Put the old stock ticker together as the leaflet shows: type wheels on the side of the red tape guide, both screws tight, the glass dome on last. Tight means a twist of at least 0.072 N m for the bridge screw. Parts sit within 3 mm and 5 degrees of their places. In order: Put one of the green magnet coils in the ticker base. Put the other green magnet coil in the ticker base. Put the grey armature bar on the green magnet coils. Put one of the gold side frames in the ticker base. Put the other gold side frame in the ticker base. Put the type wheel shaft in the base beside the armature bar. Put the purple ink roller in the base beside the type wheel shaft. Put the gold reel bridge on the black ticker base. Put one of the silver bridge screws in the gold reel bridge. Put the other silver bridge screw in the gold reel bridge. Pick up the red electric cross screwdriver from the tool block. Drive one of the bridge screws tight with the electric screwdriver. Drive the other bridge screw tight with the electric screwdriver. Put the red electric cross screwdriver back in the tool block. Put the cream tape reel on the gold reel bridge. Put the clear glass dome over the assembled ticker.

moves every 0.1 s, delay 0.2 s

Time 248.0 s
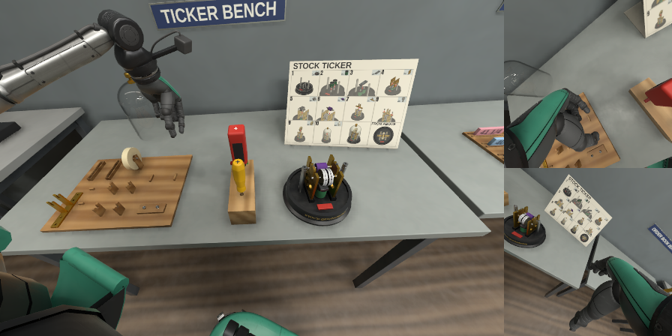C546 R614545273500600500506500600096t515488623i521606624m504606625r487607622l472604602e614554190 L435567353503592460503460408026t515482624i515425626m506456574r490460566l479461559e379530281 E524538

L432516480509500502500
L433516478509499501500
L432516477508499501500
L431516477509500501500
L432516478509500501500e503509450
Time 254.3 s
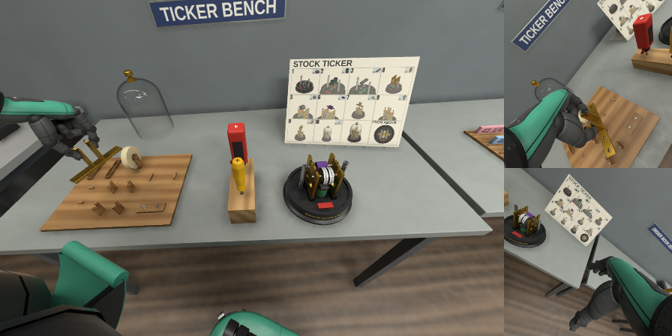C546 R614545273500600500506500600096t515488623i521606624m504606625r487607622l472604602e614554190 L407558329500600500456500410013t515472624i515434625m507455563r490457556l478458551e372536234 E524538

L574484503500517499500e497491551
L573484503500517500500e501490558
L573485502500517500500e506490562
L572484502500517499500e514491567
L572484502500517499500
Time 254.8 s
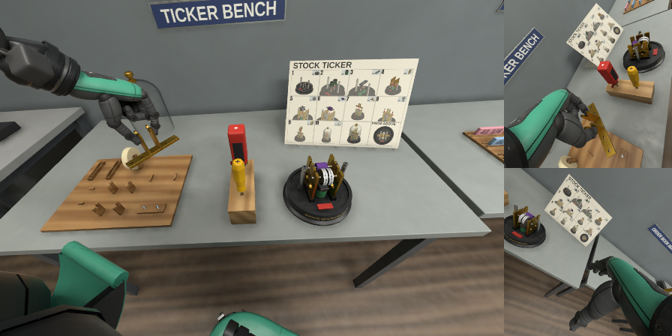C546 R614545273500600500506500600096t515488623i521606624m504606625r487607622l472604602e614554190 L444550330499600500432499427013t515472624i515434625m507455563r490457556l478458551e372531261 E524538

L572483503501517499500
L572484502501517499500
L572485502500517499500
L572484502500517499500
L572484503500516499500e557487550
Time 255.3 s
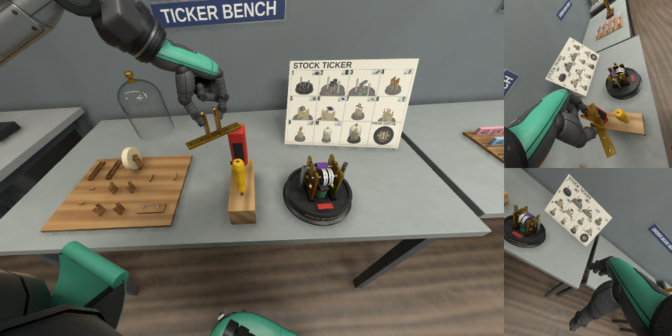C546 R614545273500600500506500600096t515488623i521606624m504606625r487607622l472604602e614554190 L480543331499600500413499450013t515472624i515434625m507455563r490457556l478458551e388526295 E524538

L572485503501516499500e560486542
L572489503501517499500e563488535
L571501503501517499500e562495528
L568514503501516499500e559501521
L555535503500512499500e545511514
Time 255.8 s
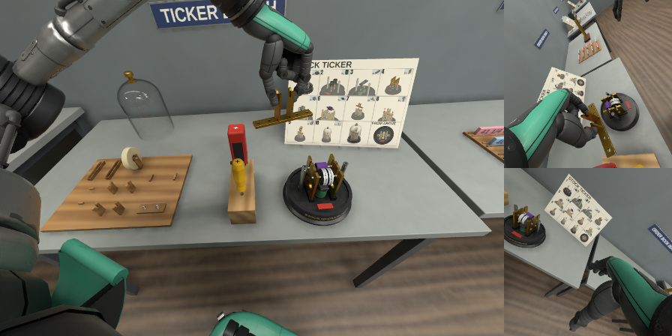C546 R614544273500600500506500600096t515488623i521606624m504606625r487607622l472604602e614554190 L516536332499600500403499477013t515472624i515434625m507455563r490457556l478458551e419520315 E524538

L540552503500509499500e527519508
L522559503501505499500
L509555502501503499500t502467486
L502542501
L499528501
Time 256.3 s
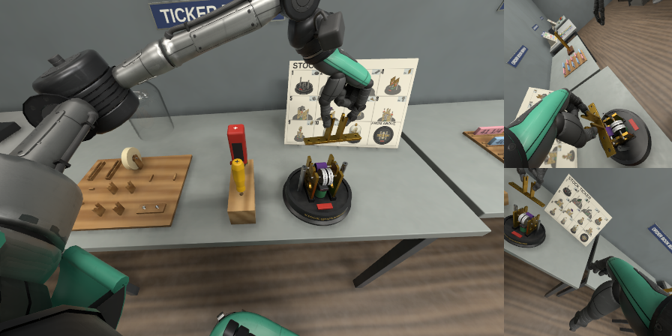C546 R614545273500600500506500600096t515488623i521606624m504606625r487607622l472604602e614554190 L538557333499600500400499495013t515472624i515434625m507455563r490457556l478458551e433529320 E524538

L499514501
L499506501
L499502500
hold
hold
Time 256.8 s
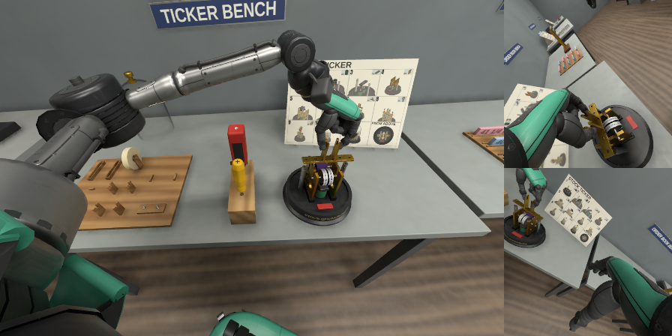C546 R614545273500600500506500600096t515488623i521606624m504606625r487607622l472604602e614554190 L538568333500600500400500495012t513472624i515434625m507455563r490457556l478458551e432533320 E524538

hold
L500499500
L500500500500498500500
L499502499500497500500
L499503499499496500500
L499503499499497500500
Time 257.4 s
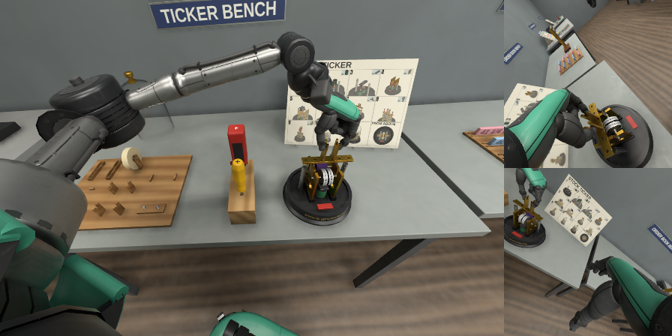C546 R614545273500600500506500600096t515488623i521606624m504606625r487607622l472604602e614554190 L538569333500600500400500494012t513472624i515434625m507455563r490457556l478458551e432533320 E524538

L500503499499498500500
L500503499t505467486
L500503500
L500503500
L500504500
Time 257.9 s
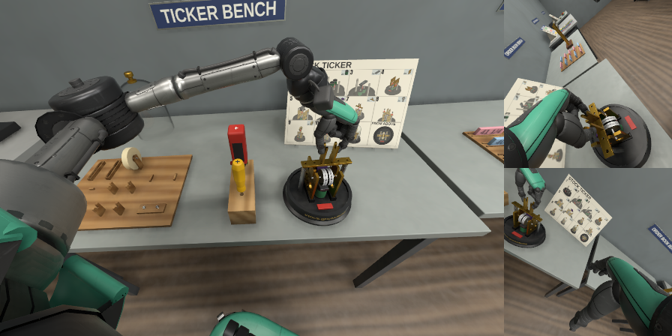C546 R614545273500600500506500600096t515488623i521606624m504606625r487607622l472604602e614554190 L538571333500600498401500490012t513472624i515434625m507455563r490457556l478458551e431534320 E524538

L500503500
L499502500
hold
hold
L500501500t502482495i503519495
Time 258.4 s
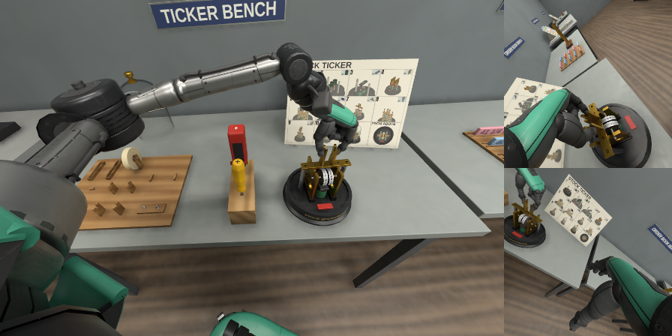C546 R614545273500600500506500600096t515488623i521606624m504606625r487607622l472604602e614554190 L538572333500600499401500490012t513472624i515433625m507455563r490457556l478458551e431534320 E524538

Lt500501500i500501500
Li500499500
Lt500501500i500499500
Lt500501500i500499500
Lt500502500i500498500
Lt501507500i500494500m500501504r500502503l501502502
Lt502505500m500502507r500501503l501502503
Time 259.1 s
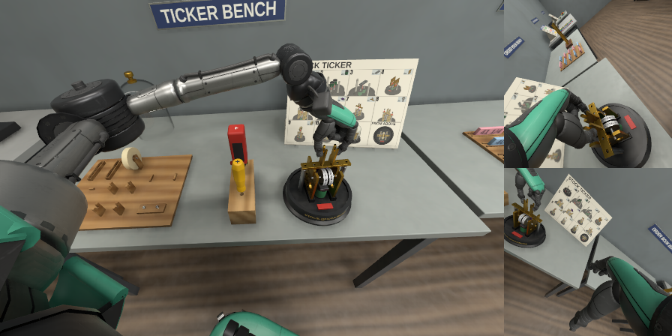C546 R614545273500600500506500600096t515488623i521606624m504606625r487607622l472604602e614554190 L538572333500600498401500490017t513475624i514430626m507455563r490457556l478458551e431534320 E524538

Li501499500m500502507r500502506l500502506
Lt501500500m500500506r500501504l500501505
L500495500m500499504
L500486500r500500502l501500502
L500476500m500500502r500500502
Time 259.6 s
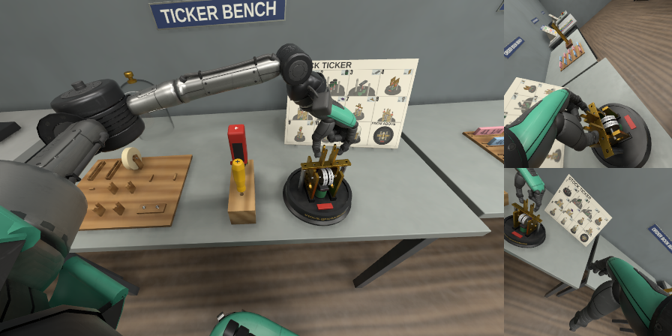C546 R614545273500600500506500600096t515488623i521606624m504606625r487607622l472604602e614554190 L538572333500600498401500490023t515480624i515427626m507457572r490459562l478461557e431534320 E524538

L500471499r500500502l500500502e503485501
L500472499r500500502l500500501
L500477500
L500485500r500501501
L500493500
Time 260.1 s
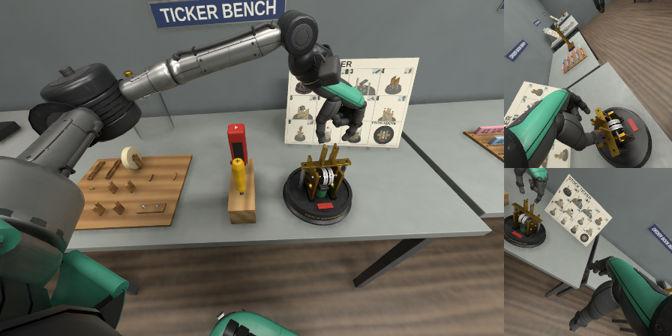C546 R614544273500600500506500600096t515488623i521606624m504606625r487607622l472604602e614554190 L538559333500600499401500490023t515479624i515427626m507457574r490459565l478461559e432528320 E524538

hold
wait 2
Lt500503501i499495501
Lt500513502i499484501
Lt500524500i499475499
Lt501527498i501475497
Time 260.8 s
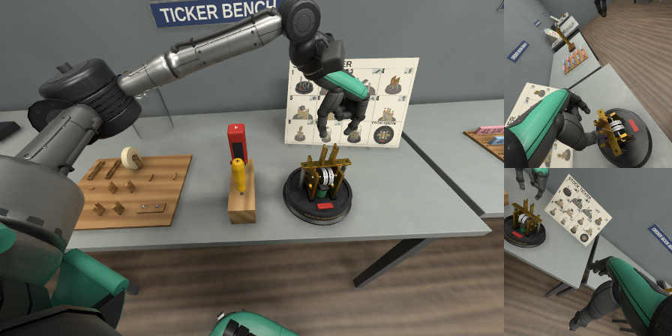C546 R614544273500600500506500600096t515488623i521606624m504606625r487607622l472604602e614554190 L538558333500600498401500490026t515482625i515424627m507457574r490460566l479461559e433528320 E524538

Lt501520497i501484497
Lt500510498
hold
hold
hold
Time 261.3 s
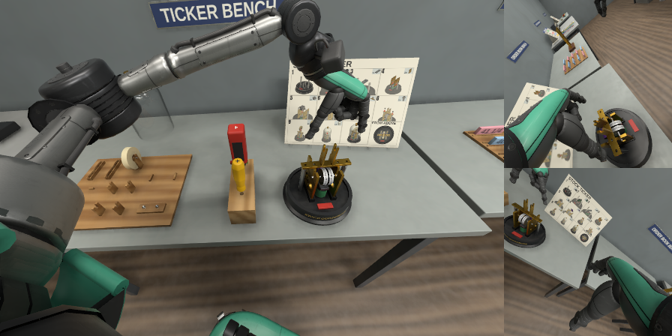C546 R614544273500600500506500600096t515488623i521606624m504606625r487607622l472604602e614554190 L538558333500600498401500490071t515512623i515395624m507457574r490460566l479461559e433528320 E524538

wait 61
L490494499500501500500t500494501i500506501
L479491498500502500500t500488501i500512501
L464493498501503500500t500486501i500515498
L453499497500504500500t500488496i500513491
L446504497500504500500t500489490i500513484e452505483
L444507496500505500500t501488483i501511486e452503479
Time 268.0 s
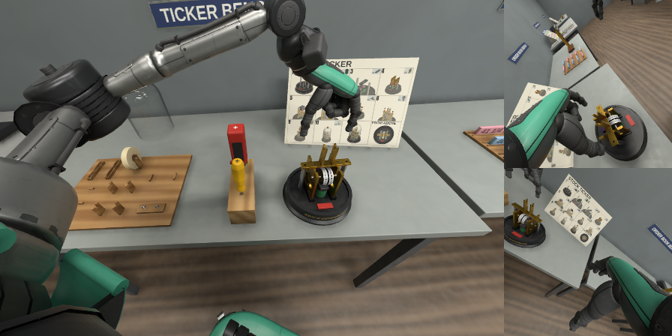C546 R614544273500600500506500600096t515488623i521606624m504606625r487607622l472604602e614554190 L528556332500600499400500493050t515499624i515411623m507457574r490460566l479461559e421529317 E524538

L444509496500505501500t501490486i502510492
L444511496499505501500t501489492i502510498
L444511496499505501500t500490498i501511500
L444511496499505500500t501488499i501512500
L444510496500505500500i500505500
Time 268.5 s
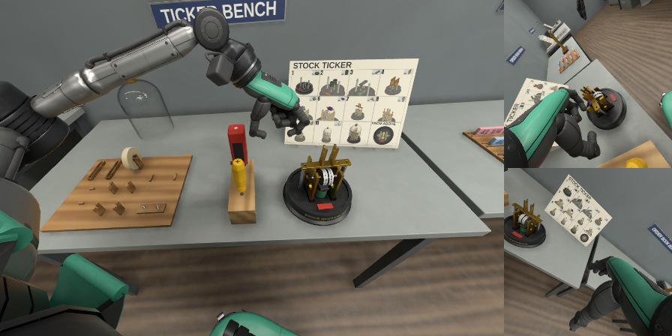C546 R614545273500600500506500600096t515488623i521606624m504606625r487607622l472604602e614554190 L501560331500600499400500501022t517480607i517430608m507457574r490460566l479461559e398532304 E524538

L444509497500504501500i501504500
L444510496500504501500t500495500i500502500
L444511496499505501500t500502499i501506498m500500499
L444511496499505500500t500502500i500501500m499500500
L444510497499505500500t500498500
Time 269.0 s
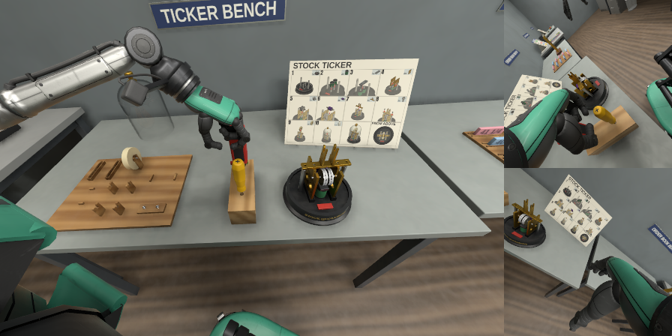C546 R614545273500600500506500600096t515488623i521606624m504606625r487607622l472604602e614554190 L473565329500600500400500508005t517468606i518439608m507457574r490460566l479461559e381530284 E524538

L444510497500505501500t501495498i501504498m500500499r500500499l500500499e484496463
L444511497500505501500t500499500i500499500m500499500r500500501l501500500
L445514497500505501500t500499501r500500501
L447519497499504501500m500500501l500500501
L451526497499504501500
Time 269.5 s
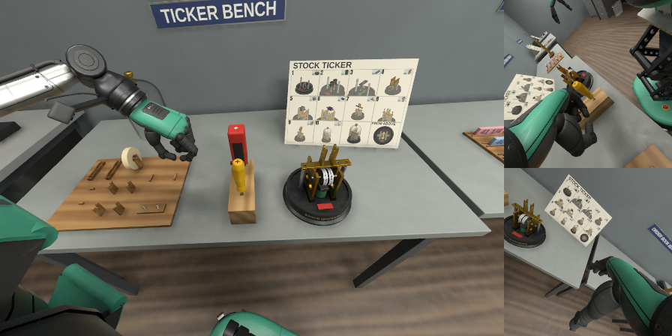C546 R614545273500600500506500600096t515488623i521606624m504606625r487607622l472604602e614554190 L445570327501600500401501517004t518467605i519441607m506456574r490460566l479461559e373527266 E524538

L455532497500504500500
L463540497500504500500
L471545498
L482547499500501501500
L490545500500501501500
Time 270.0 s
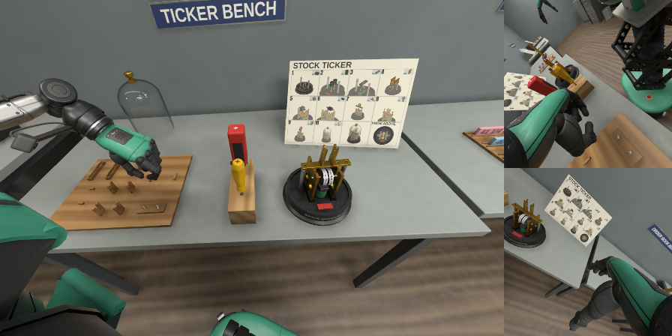C546 R614545273500600500506500600096t515488623i521606624m504606625r487607622l472604602e614554190 L423586326501600499403501524003t518466607i518439608m506457574r490460566l478461560e372526259 E524538

L496535500
L499524500
L500512499
L500505499
L500501500
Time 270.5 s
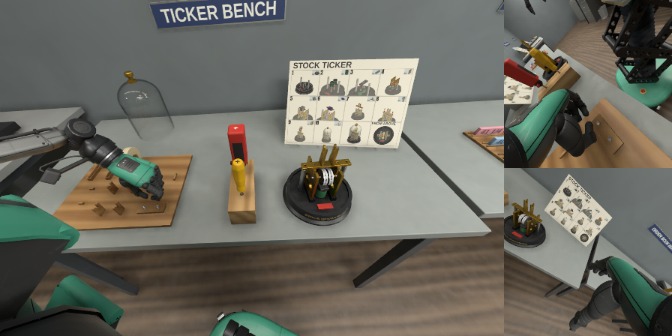C546 R614545273500600500506500600096t515488623i521606624m504606625r487607622l472604602e614554190 L419604326500600499403501524003t518466607i518439608m506457574r490460566l478461560e372527262 E524538

hold
hold
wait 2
L501505500
L502511500
L502517501500501500500
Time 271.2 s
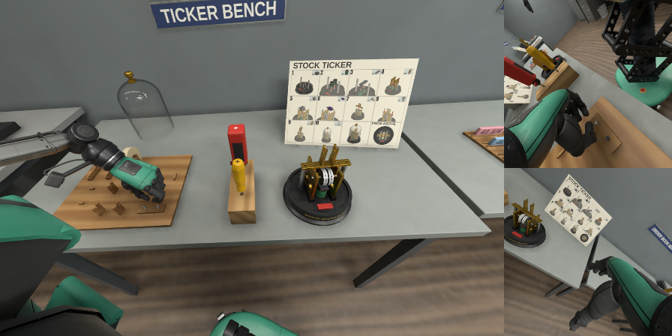C546 R614545273500600500506500600096t515488623i521606624m504606625r487607622l472604602e614554190 L419605326500600499403500524003t518466607i518439608m506457574r490460566l478461560e372527263 E524538

L501517501
L501515500
L500510499
L500505500
hold
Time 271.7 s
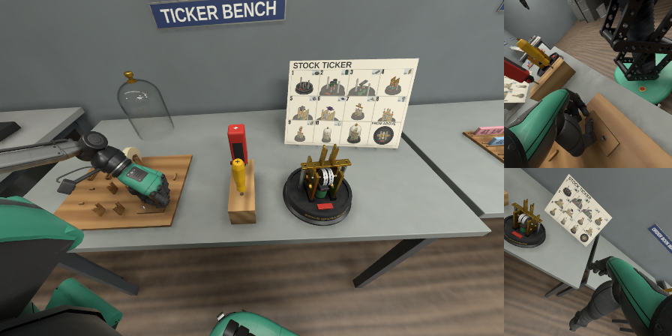C546 R614545273500600500506500600096t515488623i521606624m504606625r487607622l472604602e614554190 L420613326500600499403501525003t518466607i518439608m506457574r490460566l478461560e373528266 E524538

hold
Lt500497500i500502500
Lt500495500i500505500
hold
Li501505500
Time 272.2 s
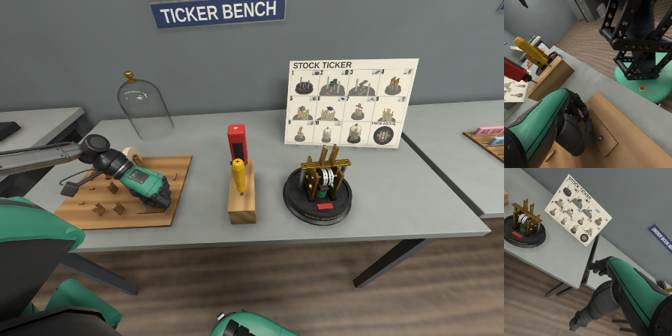C546 R614545273500600500506500600096t515488623i521606624m504606625r487607622l472604602e614554190 L420614326500600499403500525000t518464607i518441608m506457574r490460566l478461560e373528266 E524538

Lt500503499i500501499
Lt500500498i500502498m500500499r500500499l500500499
Lt500498497i500503498m500500497r500500497l501500497
Li500504499
Lt500497499m500500497r500500497l501500497
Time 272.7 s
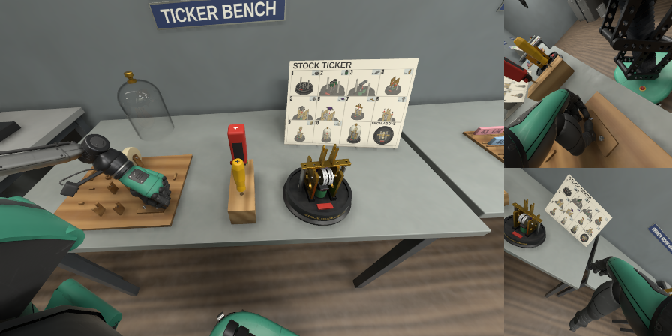C546 R614545273500600500506500600096t515488623i521606624m504606625r487607622l472604602e614554190 L420614326500600499403500525000t518463605i519445607m506457573r490460565l479461559e373528266 E524538

Lt501496499i501504499m500500497r500500497
Lt501495498i501505498m500500497r500500497l500500498
Lt501494497m500500497r500500497l500500498
L500494500t501495498m500500497r500500497l500499498
L500481500m500500497l501499498
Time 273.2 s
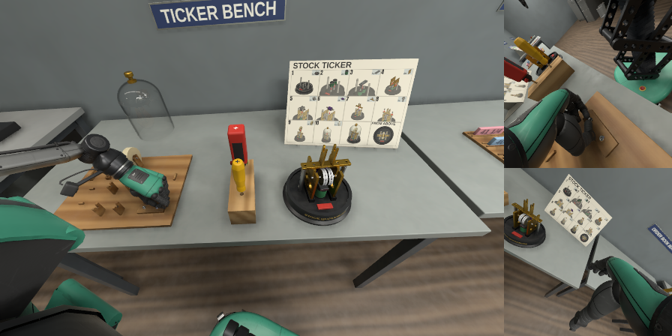C546 R614545273500600500506500600096t515488623i521606624m504606625r487607622l472604602e614554190 L420613326500600499403500525000t518463606i519445608m506457568r490460560l479461555e373528266 E524538

L502465500m500500497r500499498l500499498e497498487
L503454499t500496498i501504497e497498485
L507448500m500499498l500499499e497499486
L512445501500501500500r499499499l500499499
L520446502i500504498
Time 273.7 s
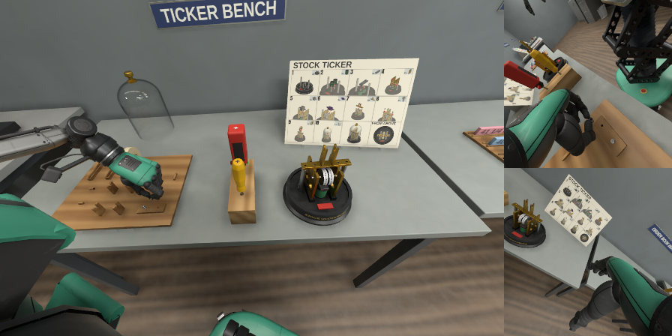C546 R614545273500600500506500600096t515488623i521606624m504606625r487607622l472604602e614554190 L421596326500600500403500525000t518463606i519445608m506456564r491459558l479459552e372527260 E524538

L527450502r499498499
L535455503499502500500
L542462503m500500501r500499500
L549470503500503500500
L553479503l500500501
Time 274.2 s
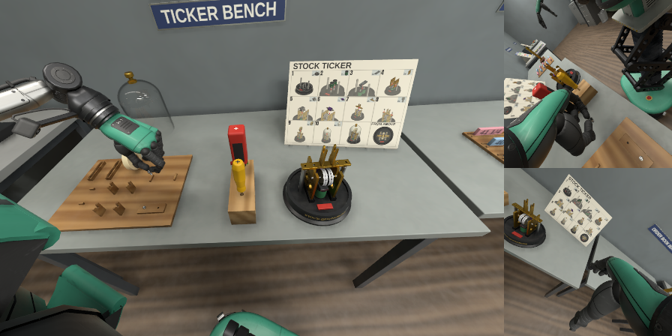C546 R614545273500600500506500600096t515488623i521606624m504606625r487607622l472604602e614555190 L436572327500600500404500528000t517463606i519445608m506456563r490458557l478459551e373528265 E524538

L555485504500503499500
L557489504500503499500
L557490504500503499500
L557491504500502499500
L557491504500502499500
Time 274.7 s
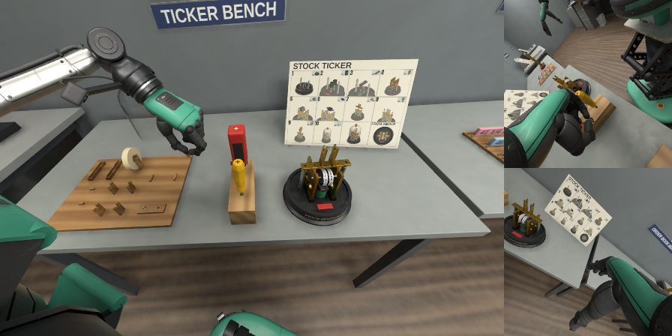C546 R614545273500600500506500600096t515488623i521606624m504606625r487607622l472604602e614554190 L463564329499600500405500533000t517463606i519445608m506456564r490457557l478459552e381530285 E524538

L558490504500503500500
L557490504501503500500e538500539
L557491504501502499500e540497535
L557491504501502499500
L557491504500503499500
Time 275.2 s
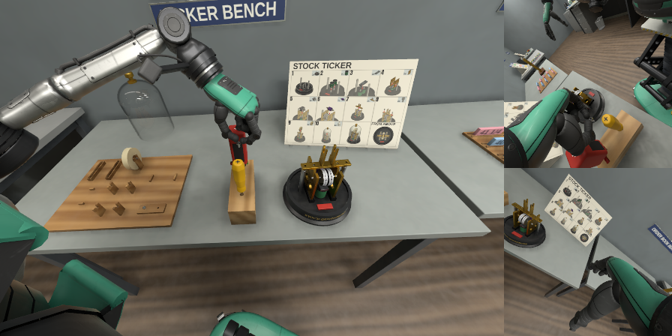C546 R614545273500600500506500600096t515488623i521606624m504606625r487607622l472604602e614554190 L492560331499600500407499537000t517463606i519445608m506456564r490457557l478459552e399531305 E524538

L557490504
L557491504501502500500
L557492504501503500500e553491518
L557494504501503499500e554490514
L557498505501503499500e554493509
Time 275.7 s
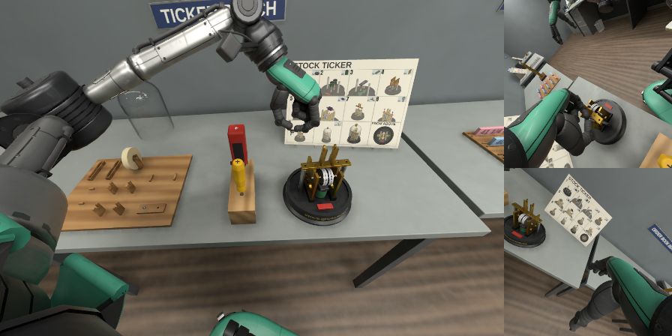C546 R614545273500600500506500600096t515488623i521606624m504606625r487607622l472604602e614554190 L521555332499600500409499541000t517463606i519445608m506456564r490457557l478459552e425529318 E524538

L556506505e554498505
L551518505500502499500e548504501
L543533504500502499500t501497499e540511499
L531543504
L518547503
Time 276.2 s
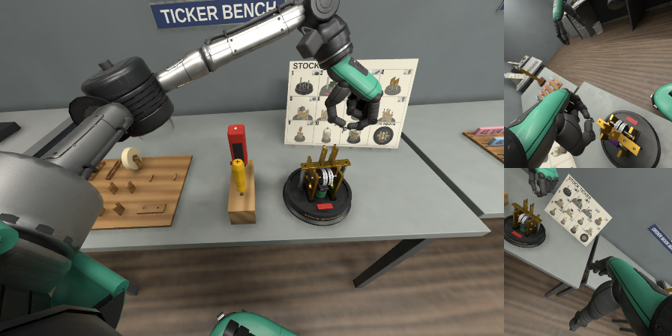C546 R614545273500600500506500600096t515488623i521606624m504606625r487607622l472604602e614554190 L547561334499600499411499545000t518463606i519445608m506456564r490457557l478459552e451529320 E524538

L507543502
L501533502
L499520501
L499510501
L500504500
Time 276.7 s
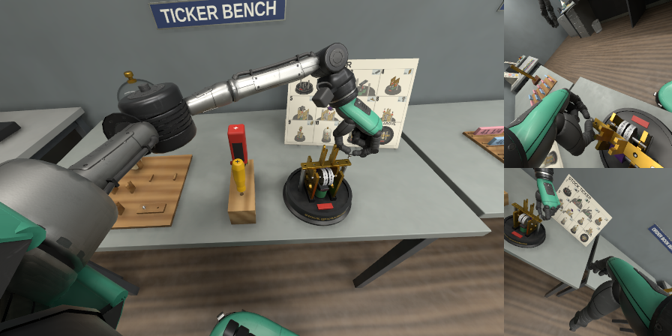C546 R614545273500600500506500600096t515488623i521606624m504606625r487607622l472604602e614554190 L553579335499600500411500545000t518464606i519446608m506456564r490457557l478459552e455538320 E524538

L500501500
hold
hold
L499500501
L500501502498501501500
L500502502497501502500
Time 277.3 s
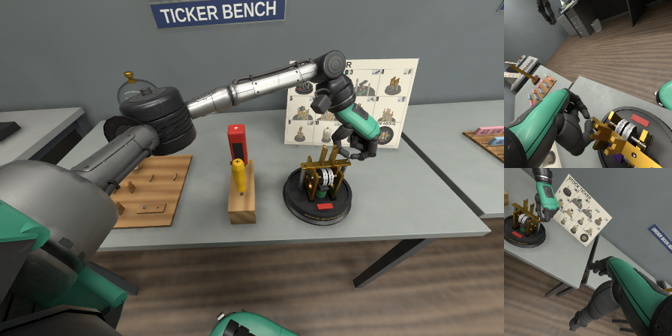C546 R614545273500600500506500600096t515488623i521606624m504606625r487607622l472604602e614554190 L553580335500600500411500545000t518464606i519446608m506456564r490457557l478459552e455538320 E524538

L500503501
L500504500
L500505500
L500505500
hold
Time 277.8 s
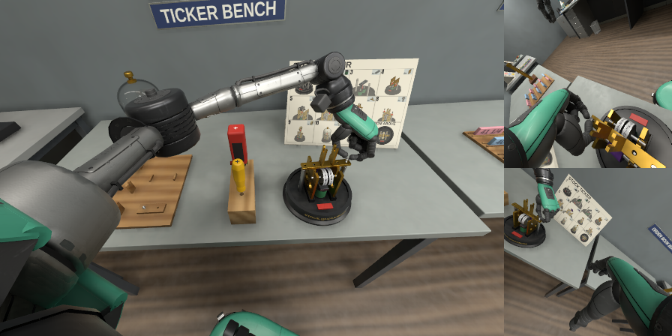C546 R614545273500600500506500600096t515488623i521606624m504606625r487607622l472604602e614554190 L553582335498600497411499546000t518464606i519446608m506456564r490457557l478459552e456539319 E524538

L500499500
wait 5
L499500500
Lt500499499i500501499
Lt500501500i500499500
Lt500502500
Lt500503500i500498500
Lt500503500i500497500
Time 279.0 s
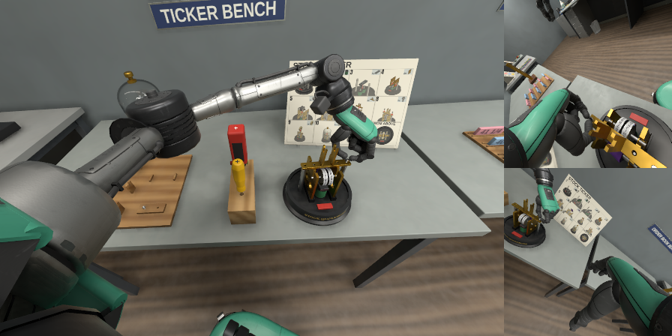C546 R614545273500600500506500600096t515488623i521606624m504606625r487607622l472604602e614554190 L552582336498600497411499546000t518464606i519445608m506456564r490457557l478459552e456540319 E524538

L500499499i499495500m500501502r500500502l500500502
Lm500501506r500502503l501501504
L500498500m500500506r500503504l500500503
L500487500m500500506r500501503l501502503
L499474500500499500500m500500504r500500502l501502503
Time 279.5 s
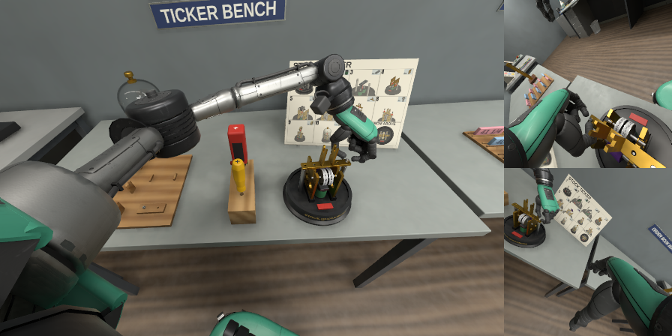C546 R614545273500600500506500600096t515488623i521606624m504606625r487607622l472604602e614554190 L552582335498600497411499546004t518467606i518439608m506457569r490459560l478459555e456539319 E524538

L496459499r500500502l501501503
L491450499500498500500m500500502r500500502
L481448498500496500500r500500502e482476503
L469453498500494500500r500500502l500500501
L456465497500492500500r500500502
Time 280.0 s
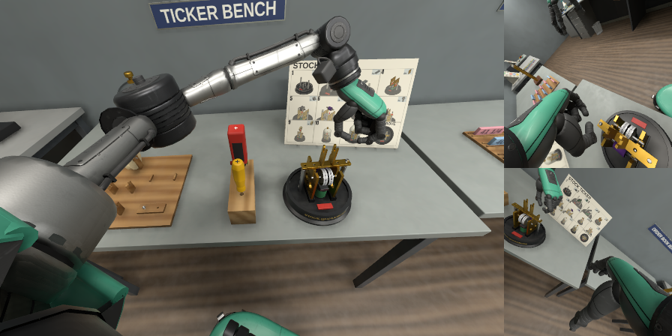C546 R614545273500600500506500600096t515488623i521606624m504606625r487607622l472604602e614554190 L549563335498600497410499543004t518467606i518439608m507457574r490460564l479461559e453531320 E524538

L447479496500490500500
L442493496500488500500e438500494
L441503496499488501500e437502488
L441508496499488501500
L441510495499489501500
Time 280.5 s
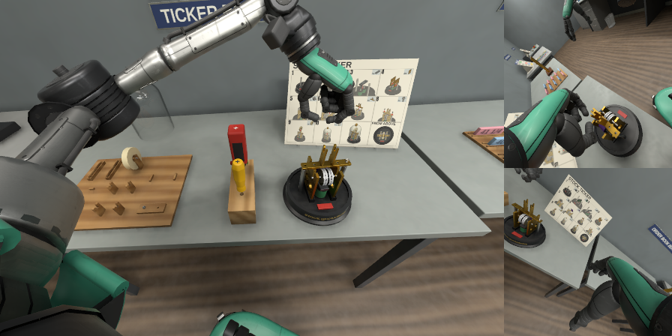C546 R614544273500600500506500600096t515488623i521606624m504606625r487607622l472604602e614554190 L524553333499600498404500526004t518467606i518439608m507457574r490460566l479461560e425528318 E524538

L441512495500489500500
L441512495500488500500
L441512496500488501500
L441512496500488501500
L441512496499489501500
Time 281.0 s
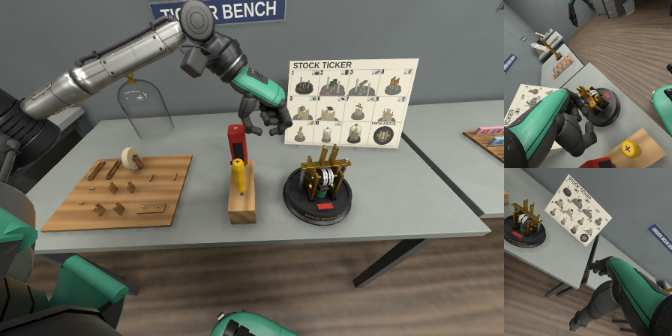C546 R614545273500600500506500600096t515488623i521606624m504606625r487607622l472604602e614554190 L494559331500600498400500506004t518467606i518439608m507457574r490460566l479461560e397531303 E524538

L441512496499489500500
L441511496500489500500
L441511495500488501500
L441511495500488501500e478494445
L442511495500488501500e483497445
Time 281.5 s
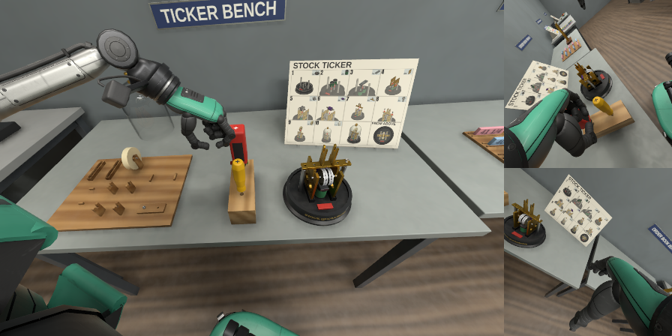C546 R614545273500600500506500600096t515488623i521606624m504606625r487607622l472604602e614554190 L465564329500600498401500486004t518467606i518439608m507457574r490460566l479461560e377529276 E524538

L442511496500488500500
L442512496500489501500
L442513496500489501500
L443516495500489501500
L446523496500489501500
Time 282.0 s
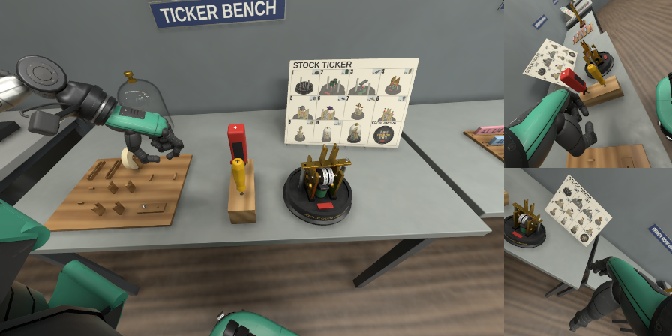C546 R614544273500600500506500600096t515488623i521606624m504606625r487607622l472604602e614554190 L436570327501600499406500466004t518467606i518439608m507457574r490460566l479461560e371526250 E524538

L450530496500490501500e502502471
L458539497500491500500
L466546497500493500500
L477550498500496501500
L487548499500498501500
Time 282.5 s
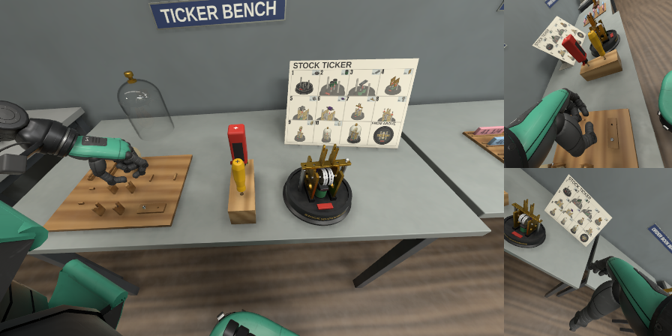C546 R614544273500600500506500600096t515488623i521606624m504606625r487607622l472604602e614554190 L413587326501600499413501451004t518467606i518439608m507457574r490460566l479461560e372527236 E524538

L495539500
L498527499
L499515499
L500506500
L501502500
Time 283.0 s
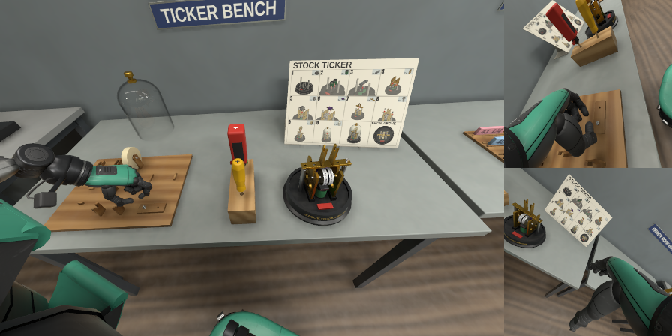C546 R614544273500600500506500600096t515488623i521606624m504606625r487607622l472604602e614554190 L409605325501600499414500449004t518467606i518439608m507457574r490460566l479461560e371528239 E524538

hold
L500500500
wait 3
L501509501
L501518502
L501521502
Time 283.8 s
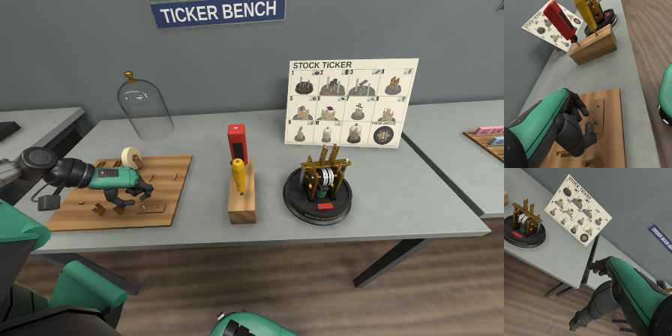C546 R614544273500600500506500600096t515488623i521606624m504606625r487607622l472604602e614554190 L409605325500600499414500449004t518467606i518439608m507457574r490460566l479461560e371529240 E524538

L500517501
L500510500
hold
hold
L500500500t500497500i501503500
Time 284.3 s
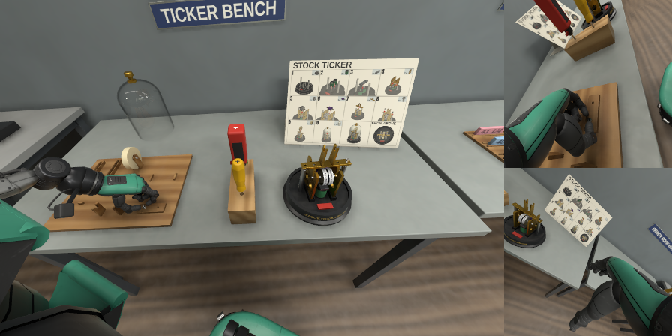C546 R614544273500600500506500600096t515488623i521606624m504606625r487607622l472604602e614554190 L410613326501600499414500449004t518467606i518439608m507457574r490460566l479461560e371530243 E524538

Lt500495500i501505500
hold
Li500505500
Lt500503500i500501500
Lt500500498i500503498m500500499r500500499l500500499
